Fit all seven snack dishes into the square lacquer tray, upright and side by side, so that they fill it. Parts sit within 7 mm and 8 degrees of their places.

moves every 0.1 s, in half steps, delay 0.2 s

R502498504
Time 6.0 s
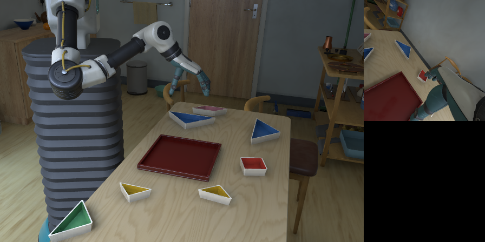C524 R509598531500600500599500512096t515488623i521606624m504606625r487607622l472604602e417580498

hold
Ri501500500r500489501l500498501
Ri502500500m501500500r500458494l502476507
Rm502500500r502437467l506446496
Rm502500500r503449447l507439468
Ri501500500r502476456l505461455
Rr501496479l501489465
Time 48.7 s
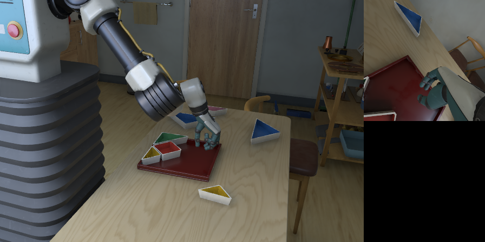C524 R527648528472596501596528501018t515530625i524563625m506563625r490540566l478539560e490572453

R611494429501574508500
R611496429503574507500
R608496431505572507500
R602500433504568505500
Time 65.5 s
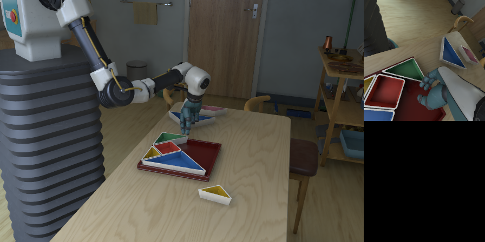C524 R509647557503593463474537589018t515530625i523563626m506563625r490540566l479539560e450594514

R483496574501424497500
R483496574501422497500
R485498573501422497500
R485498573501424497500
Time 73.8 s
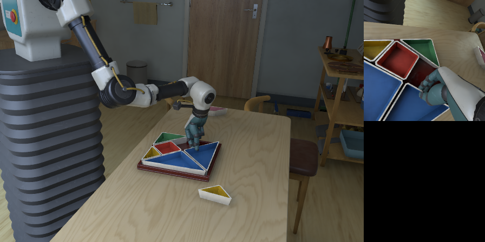C524 R519658543519591463461542582000t514539625i523552626m507554625r490543556l478542550e452592508

Rt500496500i500506500m500506500
R498498501t501492499i501514500m500510500r500500503l500499503
Rt501494500i500509500m500506501r500499504
Ri500504500r500498507l501498506
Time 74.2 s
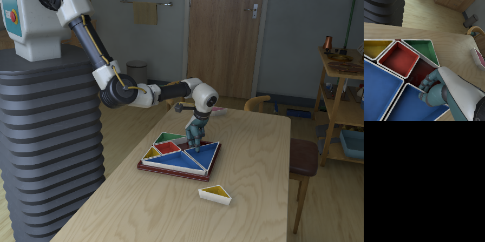C524 R519659542516593468460536584005t514536625i523555626m507557625r490543556l478542550e453590505

Rr499499504l501499503
Rr499501504
R498492501t500501500r500500502l500500502
R498484501r500500502
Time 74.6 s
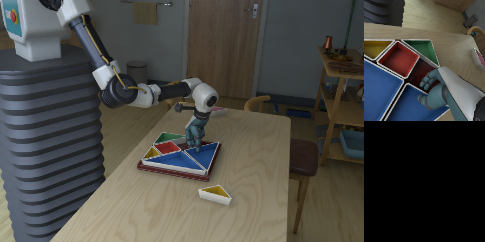C524 R519659542516593468460536584019t515530625i523564626m507563626r490541562l479540556e453590505

R497468499500502500500
R498450496502506499500r500499501l500500502
R500444489503518501500r500499501
R504452479503534501500
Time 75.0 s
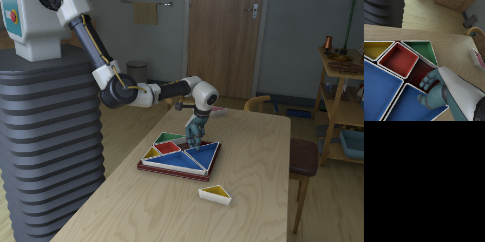C524 R519656542516593468460536585017t515531625i523563626m507563626r490541564l478540558e454590504

R506470467503552503500r500500501
R507484460505566502500r500500501
R507494456504572500500
R507498456506574500500
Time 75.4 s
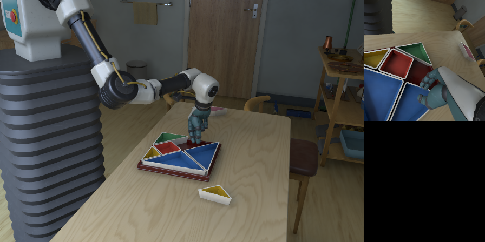C524 R519648538509594467478534592017t515531625i523563626m507563626r490540565l478540559e455585493

R507498456506574500500
R507496456506574500500
R508496453506574498500
R507496454505574496500
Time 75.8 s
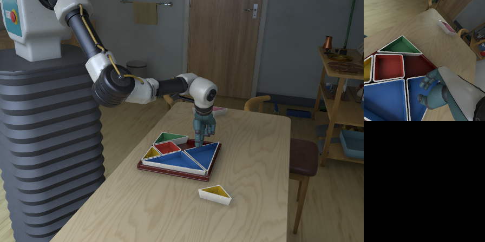C524 R520647530495595470519531593017t515531625i523563626m507563626r490540566l478540559e454576479

R506498452503576497500
R506498452503576497500
R506498452503576497500
R506498452504576494500
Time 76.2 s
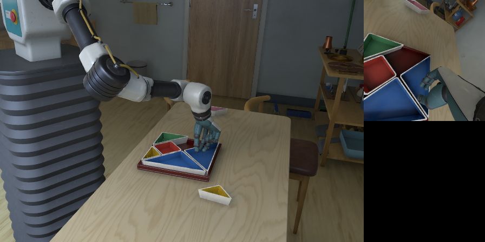C524 R521647520482596480567527569017t515531625i523563626m507563626r490540566l478540559e452567469

R505498455502574495500
R505496455502574495500
R505496455500576496500
R505496455500576496500
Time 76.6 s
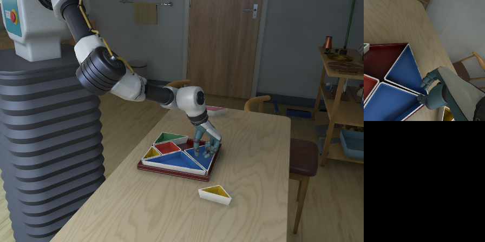C524 R522647512478597491591523534017t515531625i523563626m507563626r490540566l478540559e450561463

R504498453500576494500
R504498453500576494500
R504498453498576494500
R505496455497574497500
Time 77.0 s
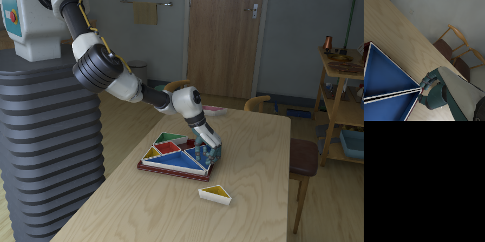C524 R524647502481598504596520480017t515531625i523563626m507563626r490540566l478540559e449560461

R503496455497574497500
R504498457497574497500
R503498455496574495500
R503496455495574498500
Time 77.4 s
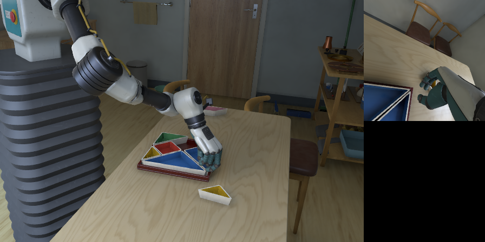C524 R525647492488599511574517435017t515531625i523563626m507563626r490540566l478540559e449562463

R503496455493574499500
R504496457493574499500
R505498459493574499500
R502498458496574500500
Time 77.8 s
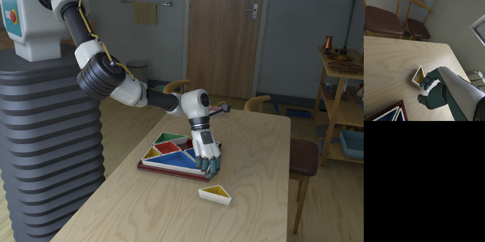C524 R526647483496599513533513407017t515531625i523563626m507563626r490540566l478540559e450567467

R503502460496570500500
R504506464494562502500
R502512473496548502500
R500510485496528502500
